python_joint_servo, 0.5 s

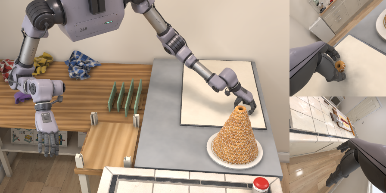R joints -20 22 135 -1 -79 9, 361 -379 252, 0 -29 -96, 100 0 0, 96, tips 15 -12 123, 26 105 124, 5 106 125, -16 106 122, -40 102 103. L joints 8 30 50 7 -32 42, 432 628 23, 0 0 -100, -72 -70 0, 53, tips 15 -13 125, 24 -81 125, 5 -81 125, -11 -40 66, -27 -38 60. Torso joints 717. Base. Camera 1483 -599 1253, -70 41 -59, 53 85 -3
right.servo_j([-0.347, 0.391, 2.354, -0.020, -1.379, 0.151])
right.gripper.move(0.096)
right.move_thumb(0.015, -0.012, 0.123)
right.move_index(0.026, 0.105, 0.124)
right.move_middle(0.005, 0.106, 0.125)
right.move_ring(-0.016, 0.106, 0.122)
right.move_little(-0.040, 0.102, 0.103)
left.servo_j([0.145, 0.529, 0.875, 0.124, -0.565, 0.728])
left.gripper.move(0.053)
left.move_thumb(0.015, -0.013, 0.125)
left.move_index(0.024, -0.081, 0.125)
left.move_middle(0.005, -0.081, 0.125)
left.move_ring(-0.011, -0.040, 0.066)
left.move_little(-0.027, -0.038, 0.060)
torso.move(0.717)
base.move(0.000, 0.000, 0.000)

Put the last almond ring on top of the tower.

left.servo_j([0.143, 0.529, 0.877, 0.120, -0.566, 0.732])
left.gripper.move(0.043)
left.move_thumb(0.015, -0.018, 0.125)
left.move_index(0.023, -0.075, 0.125)
left.move_middle(0.005, -0.074, 0.125)
left.move_ring(-0.012, -0.040, 0.066)
